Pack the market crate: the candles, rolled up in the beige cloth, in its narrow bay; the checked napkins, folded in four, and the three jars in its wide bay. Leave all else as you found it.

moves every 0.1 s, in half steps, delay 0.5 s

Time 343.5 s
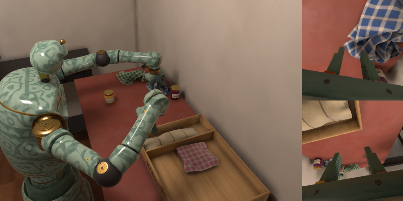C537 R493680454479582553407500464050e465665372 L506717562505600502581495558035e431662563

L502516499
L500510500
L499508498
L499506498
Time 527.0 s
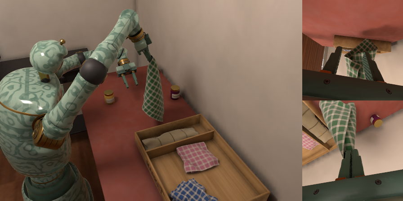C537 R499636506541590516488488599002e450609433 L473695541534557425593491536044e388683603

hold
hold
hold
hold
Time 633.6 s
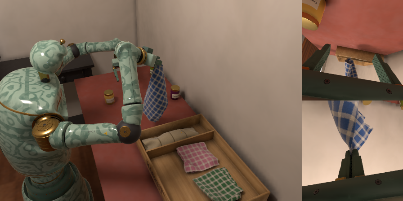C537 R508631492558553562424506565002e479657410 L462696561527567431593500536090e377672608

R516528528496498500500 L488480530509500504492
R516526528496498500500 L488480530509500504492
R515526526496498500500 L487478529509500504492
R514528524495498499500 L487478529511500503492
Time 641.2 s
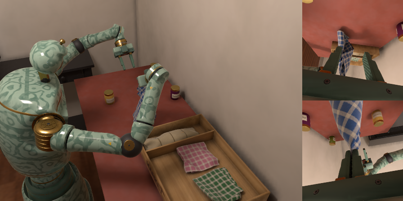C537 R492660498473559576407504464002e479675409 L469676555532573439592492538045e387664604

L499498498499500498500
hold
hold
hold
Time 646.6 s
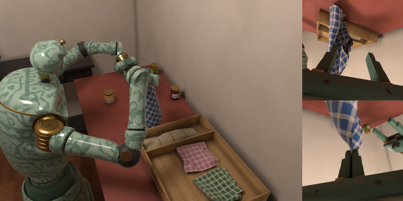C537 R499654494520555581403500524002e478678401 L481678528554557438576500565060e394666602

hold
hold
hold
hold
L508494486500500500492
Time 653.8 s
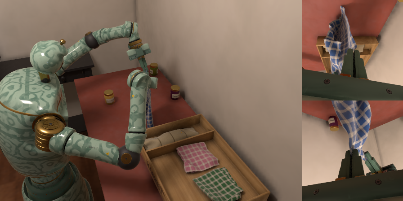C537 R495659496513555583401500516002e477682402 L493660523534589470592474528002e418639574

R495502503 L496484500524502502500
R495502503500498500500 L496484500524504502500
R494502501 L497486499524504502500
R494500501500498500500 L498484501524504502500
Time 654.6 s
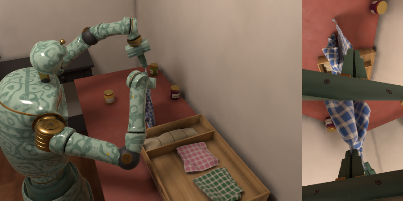C537 R493661498511555583401499513002e477683403 L492654524531595504594469512002e420627559

R492502502500498500500 L496484500524502502500
R493502504 L497484502525504504500
R491502505500498500500 L496480500525508506500
R491504508498496501500 L496480500523514512500
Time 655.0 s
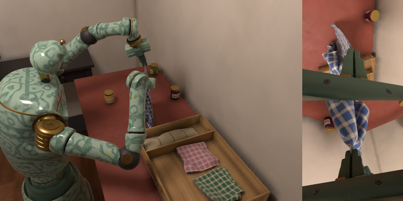C537 R492661498510554583401500512002e477684403 L492651524530593520595469503002e420624551

R489504509498496501500 L495478499524516514500
R489504509500496500500 L495476499524516514500
R488504507 L495474499524516514500
R490504506498498501500 L496476500523514512500
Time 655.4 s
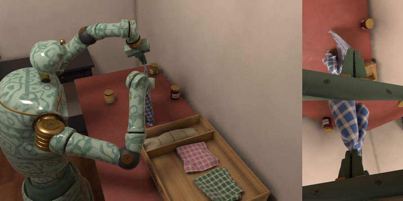C537 R491662499509554584401500511002e478684404 L491648524528589535596471495002e420622544

R493504504 L497482502516508507500
hold
hold
hold
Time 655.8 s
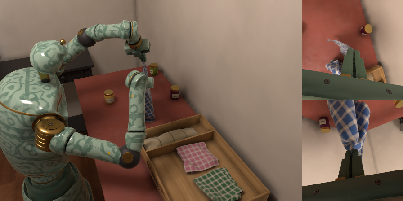C537 R490662501507554584400500508002e478685405 L491644524525586545597481482002e421621538

hold
hold
hold
hold
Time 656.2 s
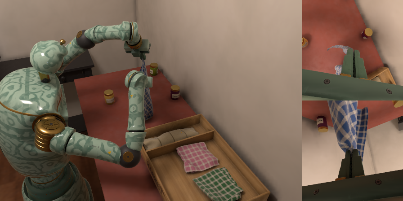C537 R488662502506554584400500507002e478685406 L490642524523582552596489474002e421621533

hold
hold
hold
hold
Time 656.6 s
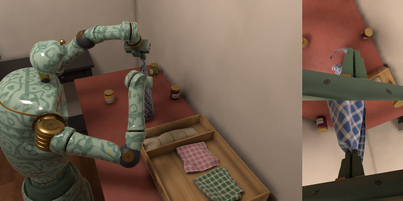C537 R488662502506554584400500507002e478685406 L490642524523582552596489474002e421621533

hold
hold
hold
hold
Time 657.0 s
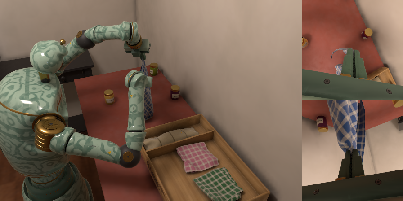C537 R488662502506554584400500507002e478685406 L490642524523582552596489474002e421621533

hold
hold
hold
hold
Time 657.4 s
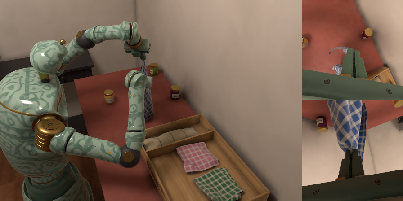C537 R488662502506554584400500507002e478685406 L490642524523582552596489474002e421621533

hold
hold
hold
hold
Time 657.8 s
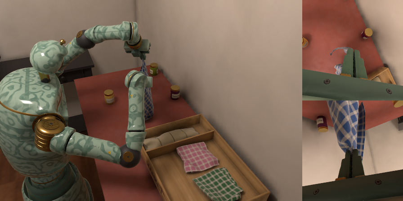C537 R488662502506554584400500507002e478685406 L490642524523582552596489474002e421621533

hold
hold
hold
hold
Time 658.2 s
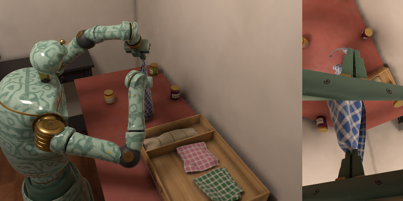C537 R488662502506554584400500507002e478685406 L490642524523582552596489474002e421621533

hold
hold
hold
R500504496497500499540
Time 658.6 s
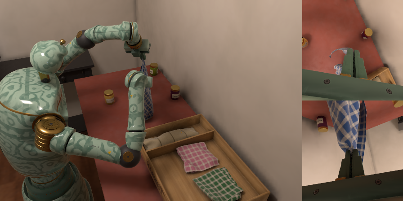C537 R488662502506554584400500507002e478685406 L490642524523582552596489474002e421621533

R499504494497500499540
R499500494497500499540
R499494494498500501519
R499488482
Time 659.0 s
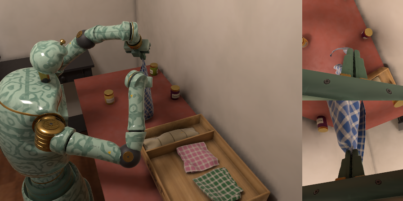C537 R488662502506554584400500507002e478685406 L490642524523582552596489474002e421621533

R499480470
R497474463
R495478464
R498500462500496500500
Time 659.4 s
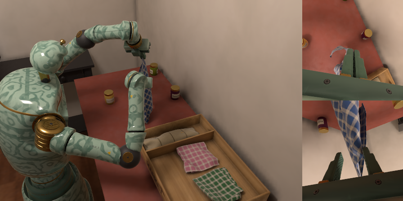C537 R488663502506554584400500507051e478685405 L490641524523582553596489475002e421621533

R502522460499492498500
R505534458497492499500
R505534458498492501500
R504536459498492501500
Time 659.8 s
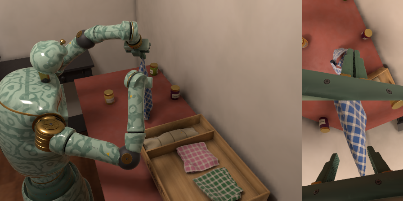C537 R488659496506555584400500507060e477683402 L490641524523582553596489475002e421621533

R503536461498492501500
R501542474497492499500
R499546487497492499500
R497550495497494499500
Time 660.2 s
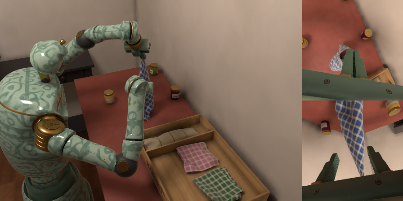C537 R489663487503555583400500503060e474687392 L490641524523582553596489475002e421621533

R498550497498494501500
R498550497498494501500
R498552497498494501500
R498552497497494499500
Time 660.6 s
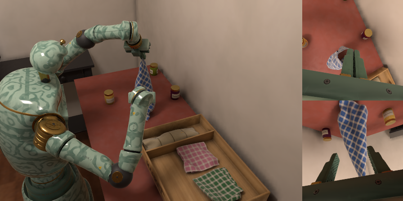C537 R489672480498556583400500497060e470692386 L490641524523582553596489475002e421621533

R498546497497494499500
R498528497
hold
hold
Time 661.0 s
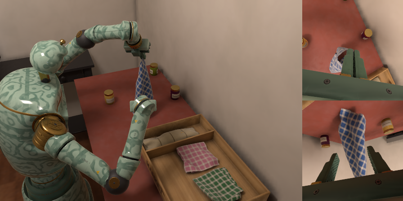C537 R489682480494557582400500493060e466697383 L490641524523582553596489475002e421621533

hold
R498500501
hold
R498500501
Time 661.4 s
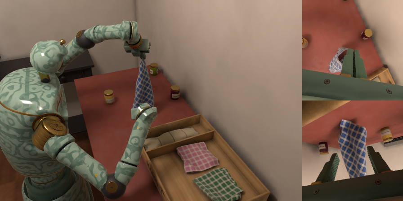C537 R489690479492558581401500490060e465699382 L490641524523582553596489475002e421621533

hold
hold
hold
hold
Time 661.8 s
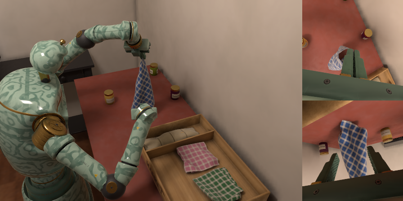C537 R489690479492558581401500490060e464699382 L490641524523582553596489475002e421621533

hold
hold
hold
hold
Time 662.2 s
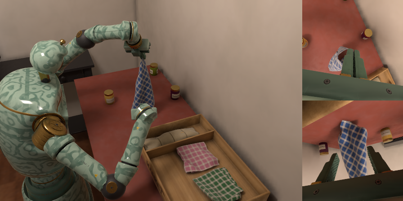C537 R489690479492558581401500490060e464699382 L490641524523582553596489475002e421621533

hold
hold
hold
hold
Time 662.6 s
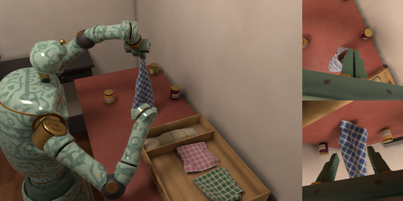C537 R489690479492558581401500490060e464699382 L490641524523582553596489475002e421621533

hold
hold
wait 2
L495490499503504498500
L489482497504506495500
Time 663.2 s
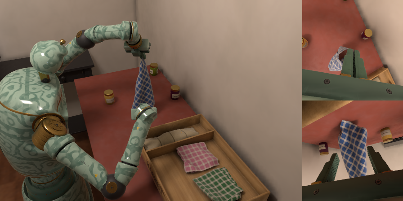C537 R489690479492558581401500490060e464699382 L490641524523582553596489475002e421621533

L486478496506508494500
L488478495507510496500
L488478495508512498500
R500500500 L488478495508512498500
L488478495509516499500
L488478495511518503500
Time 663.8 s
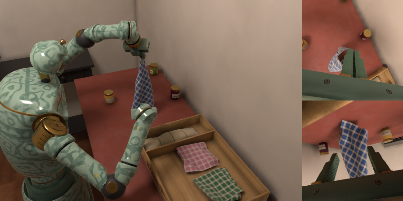C537 R489690479492558581401500490060e464699382 L489639524527580554595487472002e419619535

L489480497513522506500
L491484496512524509500
L495492499513526514500e499496505
L497498499513526518500e496494500
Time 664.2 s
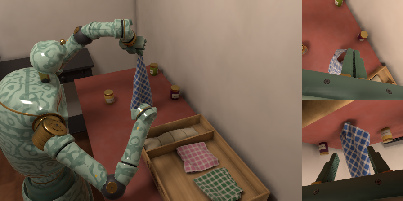C537 R489690479492558581401500490060e464699382 L487635523533576555592487463002e417617537

L498498501515528521500
L497498499515528521500e499496498
L500500500516530523500
L499498498516530523500e499500498
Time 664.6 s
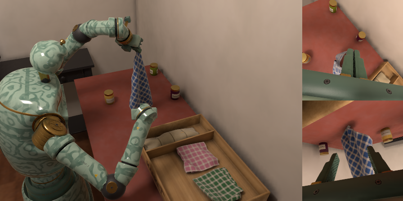C537 R489690479492558581401500490060e464699382 L485631522538574556586494450002e416616539

L500500500515528521500
L498498501514526520500e497498499
L498498501514526520500
L497498499513524518500e495494499
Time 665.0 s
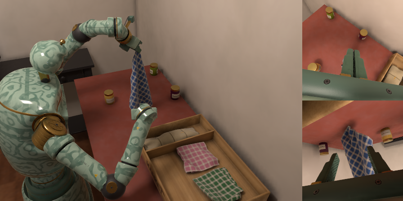C537 R489690479492558581401500490060e464699382 L485631522538573556574512434002e416615539

L497500499509520516500
L497498499508516514500
L498498501507514512500
L500500500507512508500
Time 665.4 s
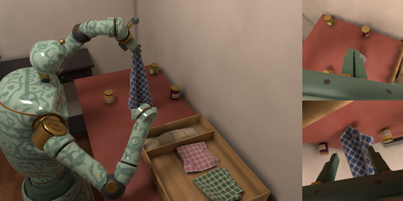C537 R489690479492558581401500490060e464699382 L485631522538573556556530423002e416615539

L499500498506510506500
L497498499503508505500
L497498499503506505500e496496498
L498498501502504503500
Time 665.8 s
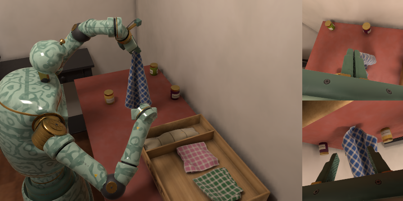C537 R489690479492558581401500490060e464699382 L485631522538573556539543418002e416615539

hold
hold
hold
hold
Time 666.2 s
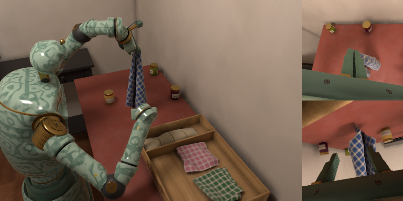C537 R489690479492558581401500490060e464699382 L485631522538573556532547417002e416616539

hold
hold
hold
hold
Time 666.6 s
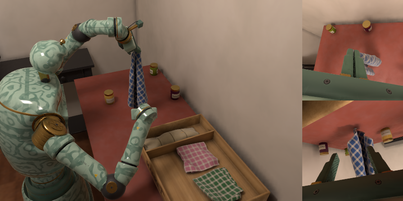C537 R489690479492558581401500490060e464699382 L485631522538573556530548417002e416615539

hold
hold
hold
hold
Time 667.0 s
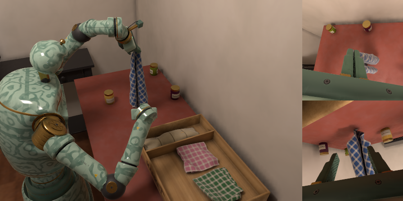C537 R489690479492558581401500490060e464699382 L485631522538573556530548417002e416615539

hold
hold
hold
hold
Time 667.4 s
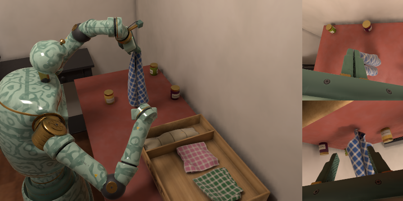C537 R489690479492558581401500490060e464699382 L485631522538573556530548417002e416615539

hold
hold
hold
hold
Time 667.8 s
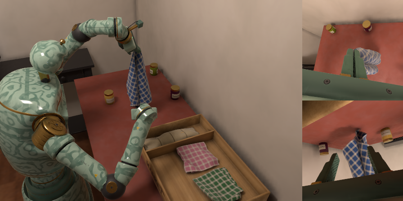C537 R489690479492558581401500490060e464699382 L485631522538573556530548417002e416615539

hold
hold
hold
hold
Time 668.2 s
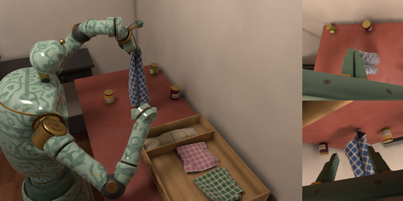C537 R489690479492558581401500490060e464699382 L485631522538573556530548417002e416615539

hold
hold
hold
hold
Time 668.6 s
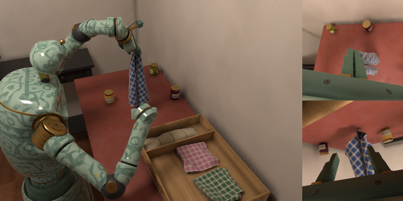C537 R489690479492558581401500490060e464699382 L485631522538573556530548417002e416615539

hold
hold
hold
hold
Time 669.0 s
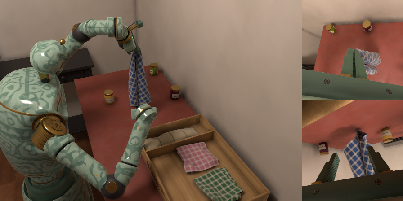C537 R489690479492558581401500490060e464699382 L485631522538573556530548417002e416615539

hold
hold
hold
hold
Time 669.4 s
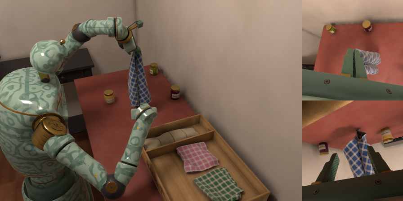C537 R489690479492558581401500490060e464699382 L485631522538573556530548417002e416615539

hold
hold
hold
hold
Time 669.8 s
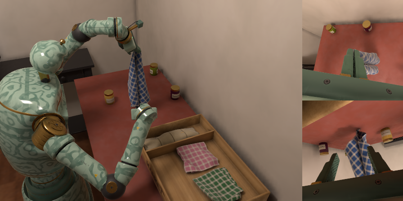C537 R489690479492558581401500490060e464699382 L485631522538573556530548417002e416615539

hold
hold
hold
hold
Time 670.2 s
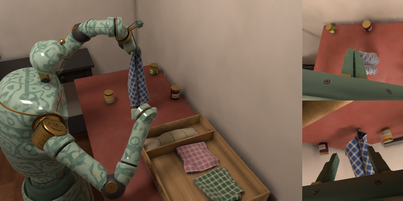C537 R489690479492558581401500490060e464699382 L485631522538573556530548417002e416615539

hold
hold
hold
L499500498499502498500
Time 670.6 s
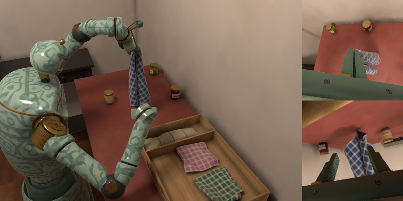C537 R489690479492558581401500490060e464699382 L485631522538573556530548417002e416615539

L499500498496502498500
L497498499495502496500
L496498498493504495500
L496498498490504492500
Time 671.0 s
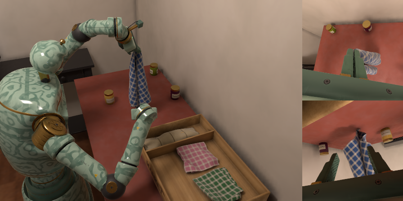C537 R489690479492558581401500490060e464699382 L485631522538573556530548417002e416615539

L497498499488504491500
L498498497483506491500
L498498497481508491500
L495500496475508489500e491506544
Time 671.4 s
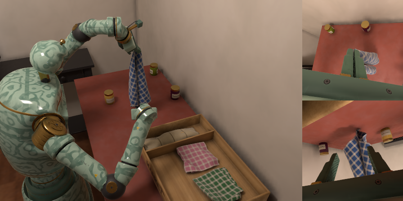C537 R489690479492558581401500490060e464699382 L485631522541574554530545416002e415615541

L495498496472508488500
L494498494467510491500
L496500493466510494500
L495500496470508497500
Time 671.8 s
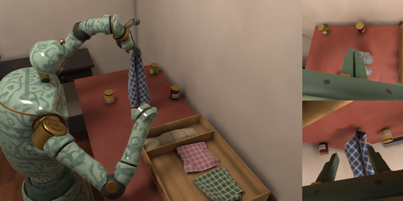C537 R489690479492558581401500490060e464699382 L485631521546576546529536412002e415616546

L497498495475506501500
L497498495478506501500
L497498495480504502500
L496498498481504504500
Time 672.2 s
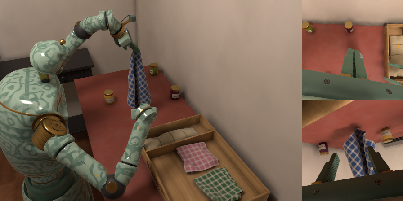C537 R489690479492558581401500490060e464699382 L484631520555580525525513404002e414619558

L496498498481504507500
L497500495481504507500
L497500495479504508500
L494498494475506512500
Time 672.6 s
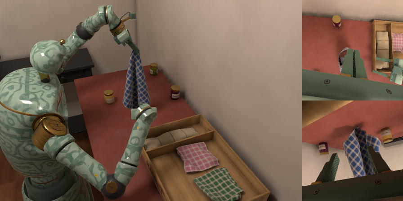C537 R489690479492558581401500490060e464699382 L484631519556583508521496402002e414622563

L494498494471506517500
L496498493473506521500
L495500491475506521500
L495498491477506520500
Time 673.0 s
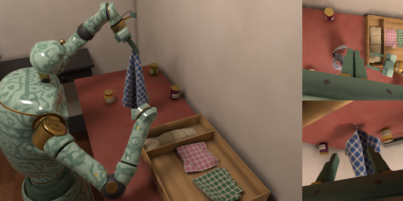C537 R489690479492558581401500490060e464699382 L483631518552585495519484403002e414625565

L494498494479504519500
L494498494482504517500
L496500493486502515500
L497500495490502515500
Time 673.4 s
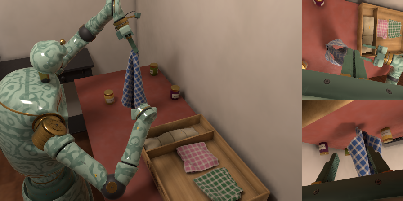C537 R489690479492558581401500490060e465699382 L483631517540589477518468407002e416626565

L497500495492502514500e514504480
L495496496494502513500e521514476
L496498498494502510500e528524477
L499500498497502506500e526524478
